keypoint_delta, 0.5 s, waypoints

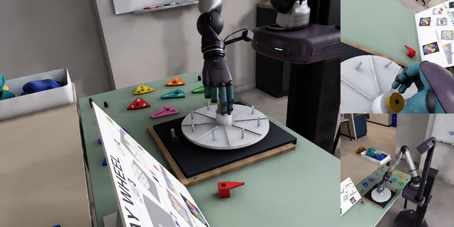R 110 352 710, -1 100 0, 0 0 -100, 42, tips 15 18 124, 23 75 125, 6 75 125, -10 41 66, -21 39 60. Base. Camera 448, -6 45 89, 99 12 0

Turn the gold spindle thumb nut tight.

R498497501447500460554500541t500500500m500500500l500500500 B501500500
